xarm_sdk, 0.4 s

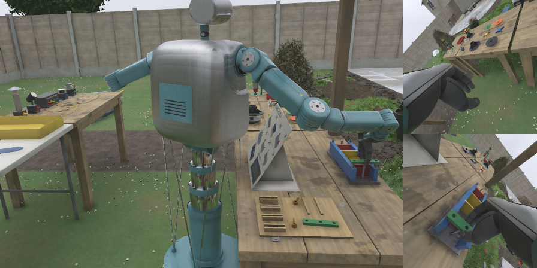R 294 -623 94, 2 -3 -100, 82 58 0, 20, tips 15 29 124, 21 63 125, 5 64 126. L 303 479 268, -1 1 -100, -100 0 1, 24, tips 15 -27 124, 21 -66 125, 4 -66 125. Base. Camera -1071 -901 655, 72 61 -32, 63 -77 -4
right.set_servo_cartesian([294.2, -623.3, 93.6, -179.8, 2.2, 125.2])
right.set_gripper_position(174)
right.move_thumb(14.8, 28.7, 124.3)
right.move_index(21.0, 63.4, 125.1)
right.move_middle(4.6, 63.5, 125.6)
left.set_servo_cartesian([302.5, 479.2, 268.5, 179.7, 0.3, -89.7])
left.set_gripper_position(215)
left.move_thumb(14.9, -26.9, 123.9)
left.move_index(21.0, -66.2, 125.3)
left.move_middle(4.1, -66.3, 125.1)
base.move(0.0, 0.0, 0.0)

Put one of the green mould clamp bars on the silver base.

right.set_servo_cartesian([294.2, -623.3, 82.6, -179.8, 2.2, 125.2])
right.set_gripper_position(37)
right.move_thumb(15.2, 38.5, 122.0)
right.move_index(20.7, 57.8, 123.4)
right.move_middle(4.7, 59.5, 124.3)
left.set_servo_cartesian([302.4, 479.3, 268.5, 179.7, 0.3, -89.7])
left.set_gripper_position(218)
left.move_thumb(14.7, -26.8, 123.9)
left.move_index(21.0, -66.0, 125.2)
left.move_middle(4.0, -66.2, 125.2)
base.move(0.0, 0.1, 0.0)
